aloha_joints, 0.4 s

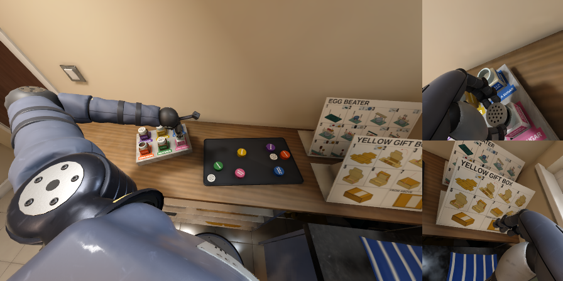R joints 58 105 -33 132 -86 73 -146, 378 -381 370, 0 0 -100, 100 0 0, 96, tips 15 -12 123, 21 106 124, 4 106 125, -13 107 122, -28 104 102. L joints 93 85 -118 124 36 -73 103, 426 445 111, 0 1 -100, -67 -74 -1, 30, tips 15 -23 124, 24 -68 125, 6 -68 125, -10 -42 56, -22 -41 51. Torso joints 839. Base. Head 34 50. Camera 114 43 635, 53 35 -77, 55 -83 0
[1.618, 1.484, -2.062, 2.162, 0.629, -1.279, 1.795, 0.31, 0.015, -0.023, 0.124, 0.024, -0.068, 0.125, 0.006, -0.068, 0.125, -0.010, -0.042, 0.056, -0.022, -0.041, 0.051, 1.020, 1.832, -0.572, 2.300, -1.509, 1.272, -2.542, 1.00, 0.015, -0.012, 0.123, 0.021, 0.106, 0.124, 0.004, 0.106, 0.125, -0.013, 0.107, 0.122, -0.028, 0.104, 0.102, 0.839, 0.000, 0.000, 0.000, 0.585, 0.879]

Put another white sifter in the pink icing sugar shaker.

[1.595, 1.471, -2.070, 2.151, 0.608, -1.263, 1.820, 0.16, 0.015, -0.037, 0.121, 0.023, -0.061, 0.124, 0.006, -0.061, 0.123, -0.010, -0.043, 0.056, -0.021, -0.041, 0.051, 1.020, 1.832, -0.572, 2.300, -1.509, 1.272, -2.542, 1.00, 0.015, -0.012, 0.123, 0.021, 0.106, 0.124, 0.004, 0.106, 0.125, -0.013, 0.107, 0.122, -0.028, 0.104, 0.102, 0.839, 0.000, 0.000, 0.000, 0.584, 0.879]
